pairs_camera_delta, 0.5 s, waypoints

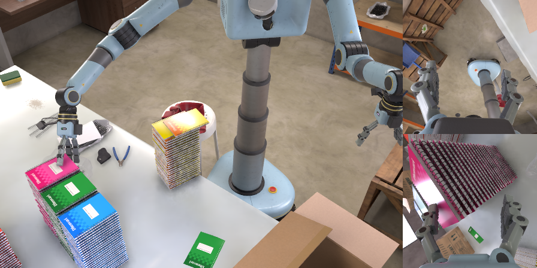R -458 103 1446, -3 100 1, 4 -1 100, 104. L 546 27 1314, 1 73 68, -99 8 -7, 104. Camera 2036, -1 -73 -68

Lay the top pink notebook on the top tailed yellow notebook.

R: position x=+27 y=-18 z=+17 rotation rx=+0.1 ry=-0.7 rz=-0.7 | L: position x=+0 y=+0 z=+0
